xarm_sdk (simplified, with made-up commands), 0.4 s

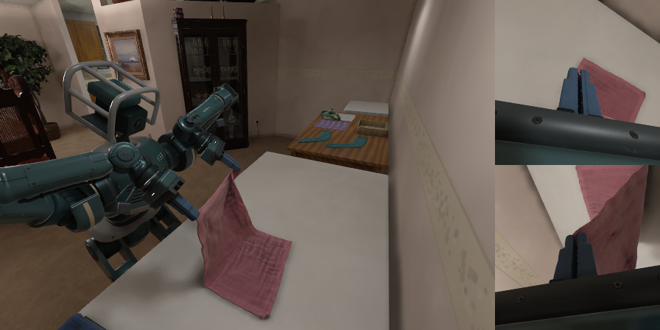R 424 -111 1058, 63 26 -73, -76 -1 -65, 3. L 407 132 1076, 69 33 -65, 43 -90 0, 3. Base. Camera 763 -430 1422, -43 78 -46, 88 48 -2
right.set_servo_cartesian([424.1, -111.4, 1058.1, -138.5, 11.3, -79.8])
right.set_gripper_position(26)
left.set_servo_cartesian([406.8, 132.2, 1075.6, 179.7, -49.8, 25.7])
left.set_gripper_position(19)
base.move(0.0, 0.0, 0.0)

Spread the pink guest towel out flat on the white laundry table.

right.set_servo_cartesian([453.5, -110.9, 1058.2, -138.5, 11.3, -79.8])
right.set_gripper_position(47)
left.set_servo_cartesian([436.0, 133.1, 1075.5, 179.7, -49.8, 25.7])
left.set_gripper_position(1)
base.move(-26.2, 0.7, -0.1)
